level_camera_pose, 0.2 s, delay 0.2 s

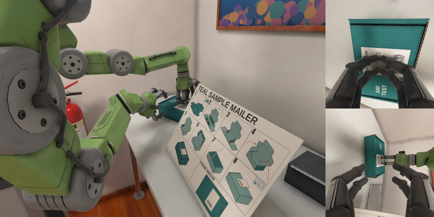R -35 323 744, 41 39 83, 28 -91 29, 59, tips 18 -37 147, 18 38 147, -18 38 147, -18 -38 147. L 104 401 931, 10 99 11, -70 15 -70, 2, tips 18 8 145, 18 -10 147, -18 -10 147, -18 8 146. Base. Camera 490, -3 42 91, 100 7 0
R491581436541539583528409529059t500500500i500500500m500500500r500500500 L526600483510599511430515430002t500500500i500500500m500500500r500500500 B500500500

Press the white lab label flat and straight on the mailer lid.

L522602479510599510430514430006t501504503r500511504
